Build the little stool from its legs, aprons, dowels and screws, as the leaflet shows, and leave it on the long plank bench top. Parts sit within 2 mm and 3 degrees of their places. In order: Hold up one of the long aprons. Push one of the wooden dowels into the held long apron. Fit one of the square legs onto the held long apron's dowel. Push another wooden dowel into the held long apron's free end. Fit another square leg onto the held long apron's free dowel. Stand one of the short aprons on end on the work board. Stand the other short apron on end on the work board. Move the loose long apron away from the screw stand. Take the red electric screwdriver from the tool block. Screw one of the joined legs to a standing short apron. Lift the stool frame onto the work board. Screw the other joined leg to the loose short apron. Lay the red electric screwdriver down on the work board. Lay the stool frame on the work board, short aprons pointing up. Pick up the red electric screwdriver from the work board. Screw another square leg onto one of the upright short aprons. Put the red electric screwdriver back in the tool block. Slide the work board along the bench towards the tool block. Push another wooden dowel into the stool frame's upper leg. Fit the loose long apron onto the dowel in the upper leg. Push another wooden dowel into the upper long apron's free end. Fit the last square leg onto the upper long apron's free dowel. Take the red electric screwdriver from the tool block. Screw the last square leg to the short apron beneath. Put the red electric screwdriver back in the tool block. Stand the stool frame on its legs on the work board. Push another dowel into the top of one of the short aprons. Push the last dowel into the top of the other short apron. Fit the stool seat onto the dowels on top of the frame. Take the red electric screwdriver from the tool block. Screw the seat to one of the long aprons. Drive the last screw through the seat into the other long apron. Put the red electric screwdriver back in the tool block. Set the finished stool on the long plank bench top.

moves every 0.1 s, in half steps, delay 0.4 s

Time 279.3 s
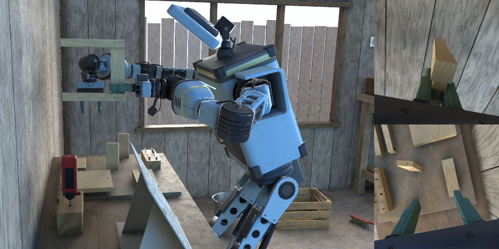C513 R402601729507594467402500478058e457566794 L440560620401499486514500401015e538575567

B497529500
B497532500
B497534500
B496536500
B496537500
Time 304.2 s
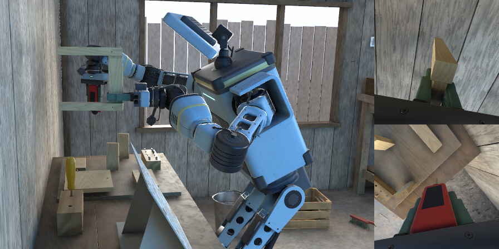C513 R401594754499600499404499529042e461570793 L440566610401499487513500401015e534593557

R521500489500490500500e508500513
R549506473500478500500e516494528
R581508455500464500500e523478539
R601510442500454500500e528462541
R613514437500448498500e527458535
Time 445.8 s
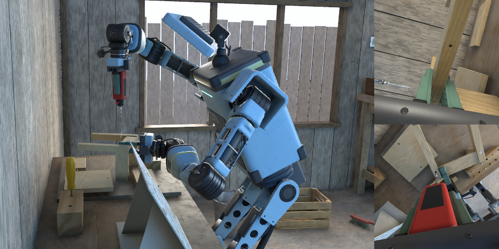C513 R441571675501600500528500596042e466536745 L439627683400499509499600502015e522633606

hold
L500526498503500494500
L500510498502500498500
L500502498
L498500498502500500500
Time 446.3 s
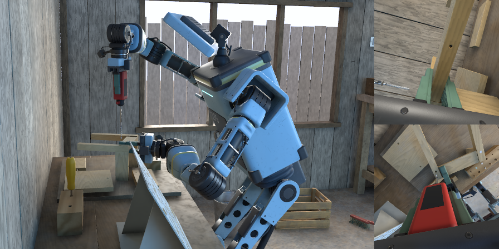C513 R441571675501600500528500596042e466536745 L439627684400499509499600502015e522633607

L500506498
L500516500504500497500
L500530500505500495500
L500542500505500493500e506504501
L500544498505500491500e506504501
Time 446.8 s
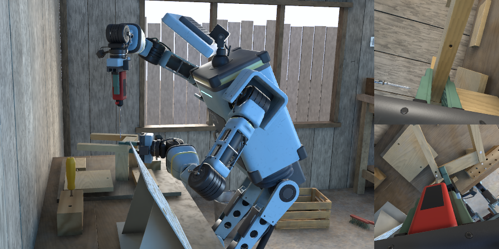C513 R440571675502600500528500596042e466536745 L438626683400499509500600502015e522634607

hold
hold
hold
R492514499
R490528499
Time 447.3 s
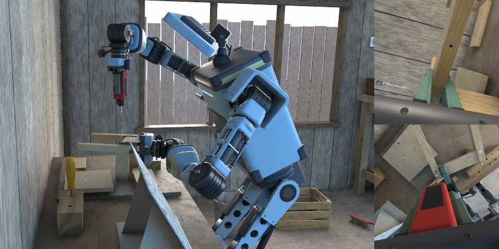C513 R441571675501600500528500596042e466536745 L439627684400499509499600502015e522633607

R490532499
R492522497
R492516499
R494516499500500500500
R496520499
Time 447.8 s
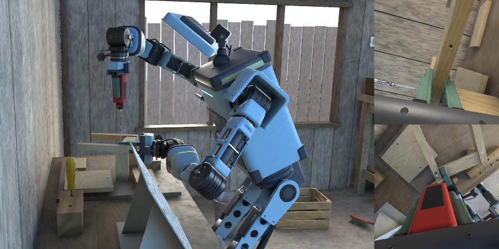C513 R440575675501600500528500596042e465537746 L439627684400499510499600502015e522633607

R496524499 L500546498
R496526499 L500550498
R496522499 L500554498
R496514499
hold
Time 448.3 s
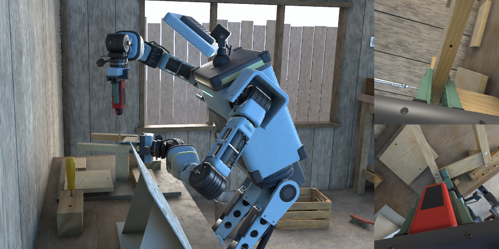C513 R440581675501600500528500596042e463541747 L439627684400499510499600502015e522633607

hold
hold
R494508499
R494514499
R494518497
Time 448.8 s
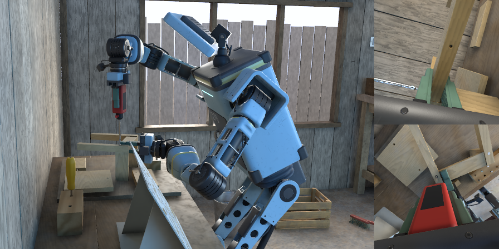C513 R440584675501600500528500596042e462542748 L439627684400498510499600502015e522633607

R494524497
R496530497
R494534499
R492538499
R492540497
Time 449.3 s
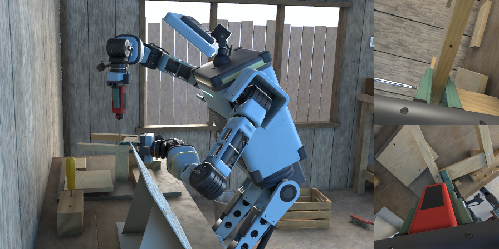C513 R440584675501600499528501596042e462542748 L439627684400498510499600502015e522633607

R494542497
R494542497
R492542497
R492542497
hold
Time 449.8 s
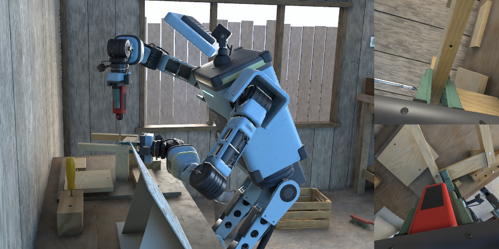C513 R440584675500600499528501596042e461542748 L439627684400498510499600502015e522633607

R494542497
R494542497
R494542497
R492542497
R492544497
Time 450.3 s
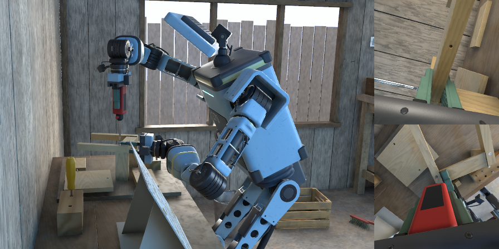C513 R440585676500600499527501596042e461543748 L439627684400498510499600502015e522633607

hold
hold
hold
R494542497
R494544497
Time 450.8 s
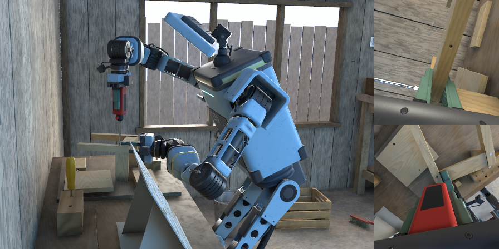C513 R440585676500600499527501596042e461543749 L439627684400498510499600502015e522633607

hold
R492544497
R492544497
R492544497
R494546497
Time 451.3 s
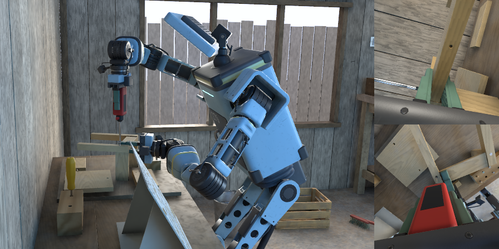C513 R440586676500600499527501596042e461543749 L439627684400498510499600502015e522633607

hold
hold
hold
R492544497
R492546497
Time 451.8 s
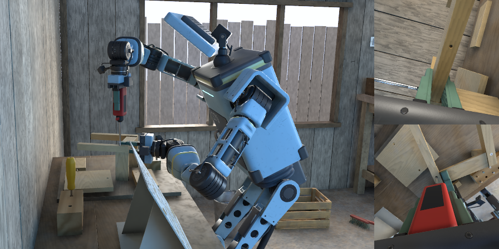C513 R440586676500600499527501596042e461543749 L439627684400498510498600502015e522633607

hold
hold
R493546495
hold
R494546497
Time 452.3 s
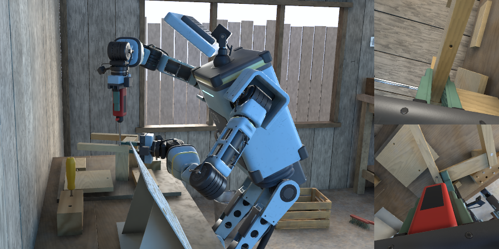C513 R440587676500600499527501596042e461543749 L439627684400498510498600502015e522633607

hold
hold
R492502497500500500500 L492504497502500500500
R492502497
hold
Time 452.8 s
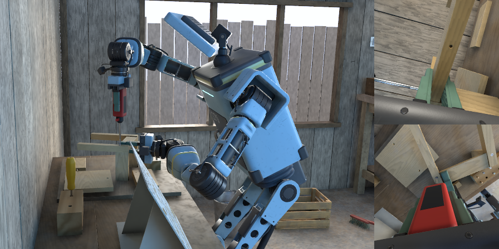C513 R440587676499600499527501596042e461543749 L439627684400498510498600502015e522633607

hold
hold
hold
hold
hold
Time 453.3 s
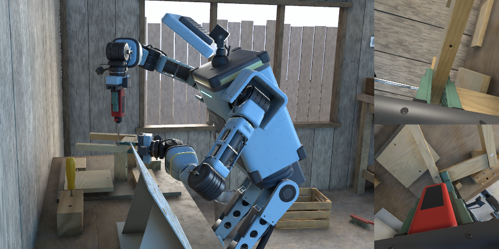C513 R439587675500600499526501597042e461543749 L437626683400498510498600502015e522634607

hold
hold
R500502500500490498500 L502504500
R500502500500480498500 L502502500
R500502500500476500500
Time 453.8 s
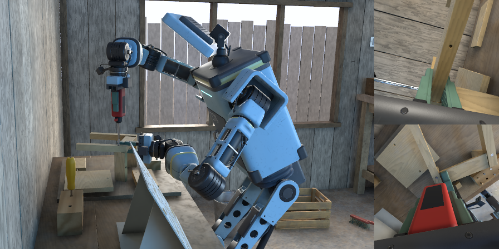C513 R439587675499600500526501596042e461543749 L438626683400498510498600502015e522633607

R500502500500474500500
R500502500500474500500
R498502502500474498500
R498502502500474498500
R500502500500478500500
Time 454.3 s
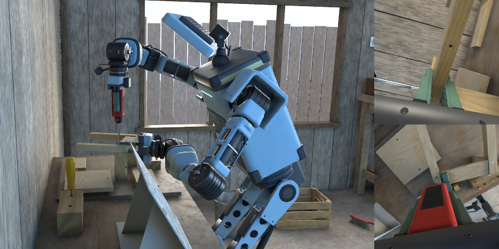C513 R439587675500600500510500600042e460544749 L438626683400498510499600502015e522633607

R500502500500486500500
hold
R500502500
hold
hold
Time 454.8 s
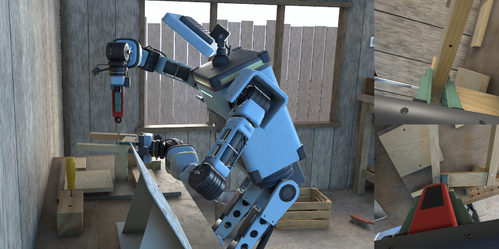C513 R439587675500600500490500600042e460545749 L438626683400498510499600502015e522633607

hold
R500502500500490500500
R500502500500480500500
R500502500500476498500
R500502500500478498500
R500502500500486498500
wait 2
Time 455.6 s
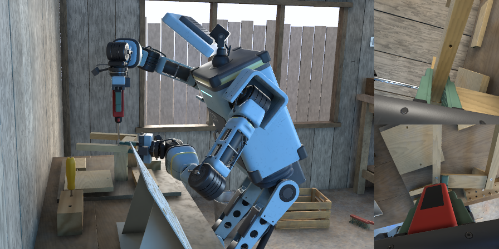C513 R439587676499600500482500598042e460545749 L438626683400498510498600502015e522633607

R500502500500498500500
R498502500500496500500
L500512500
R496502499 L500522500
L498532500
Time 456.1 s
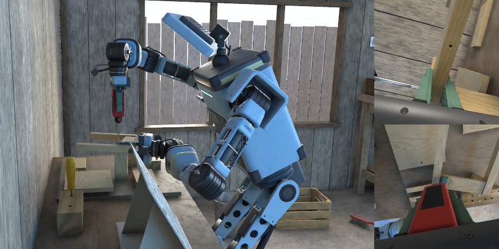C513 R439587676500600499472500596042e460546749 L438626683400498510498600502015e522633607

L498540500
L498544500
hold
hold
R494506499
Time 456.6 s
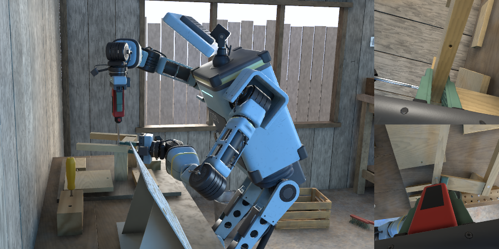C513 R439587676500600500470500596042e460546749 L438626683401496510497600502015e522634607

R494512499
R494516499
R494522499
R494524499
hold
hold
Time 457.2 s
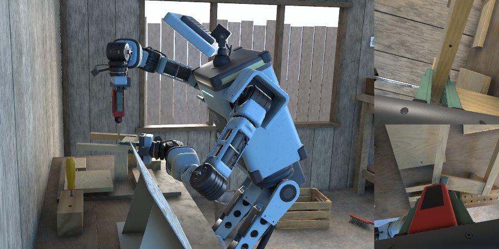C513 R439587676499600500470500596042e460546749 L438626683401495509495600502015e523634607

R494524497
hold
hold
R492524499
hold
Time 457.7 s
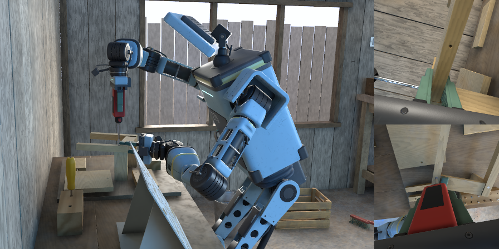C513 R439587676499600499469500595042e460546749 L438626683401495510495600502015e523634607

hold
hold
hold
hold
hold
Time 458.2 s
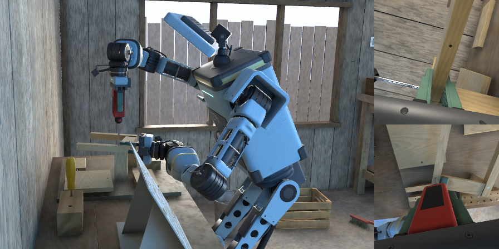C513 R439588676499600499469500595042e460546749 L438626683401495510495600502015e523634607

hold
hold
hold
hold
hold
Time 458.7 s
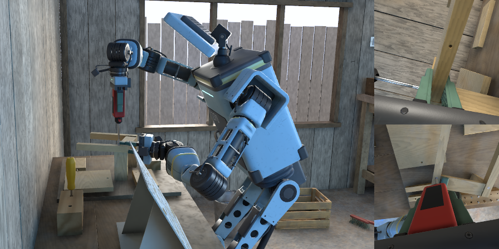C513 R439588676499600499469500595042e460546749 L438626683401495510495600502015e523634607

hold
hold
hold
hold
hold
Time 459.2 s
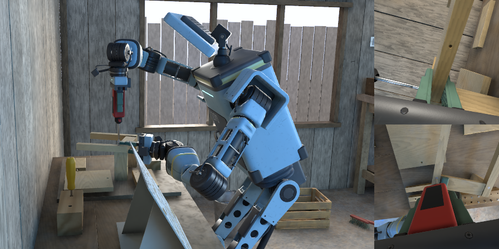C513 R439588676499600499469500595042e460546749 L438626683401495510495600502015e523634607

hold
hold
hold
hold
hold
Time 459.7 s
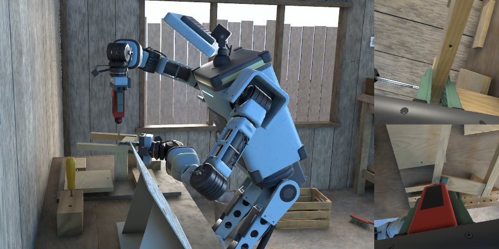C513 R439588676499600499469500595042e460546749 L438626683401495510495600502015e523634607

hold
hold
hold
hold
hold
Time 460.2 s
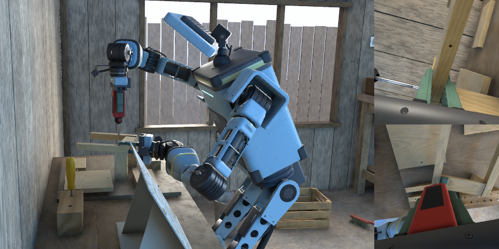C513 R439588676499600499469500595042e460546749 L438626683401495510495600502015e523634607

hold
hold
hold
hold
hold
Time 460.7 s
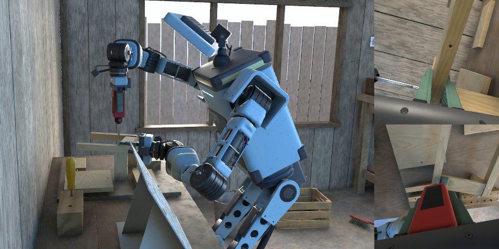C513 R439588676499600499469500595042e460546749 L438626683401495510495600502015e523634607

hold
R494522499
R494526499
R494530499
R494532497
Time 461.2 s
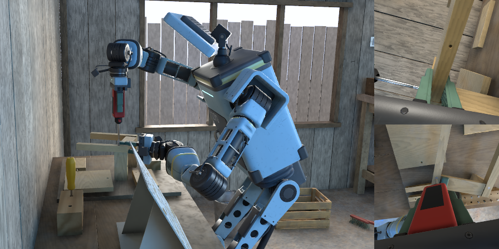C513 R439588676499600500469500595042e460546749 L438626683401495510495600502015e523634607

R494534497
hold
R492536499
hold
hold
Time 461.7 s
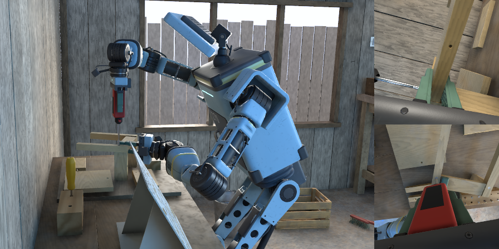C513 R439588676499600499469500595042e459547749 L438626683401495510495600502015e523634607

hold
hold
hold
R494534497
R494534497 L500544498
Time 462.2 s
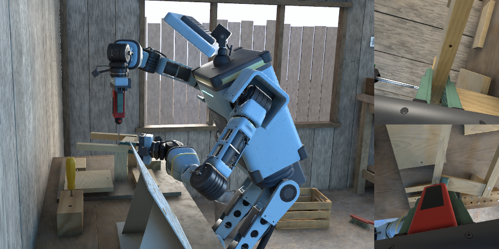C513 R439588676499600499469500595042e459547749 L438626683401495510495600502015e523634607

hold
hold
hold
hold
L500534498
